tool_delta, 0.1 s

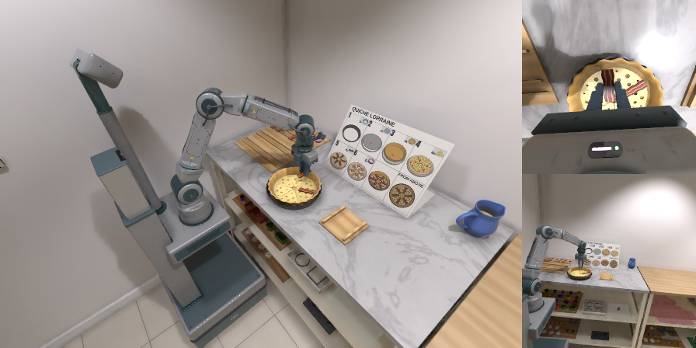R 112 751 862, 0 100 1, 58 1 -81, 21. Base. Camera 820, -7 65 75, 99 10 0

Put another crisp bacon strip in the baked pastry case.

R492509503500500499497 B500500500
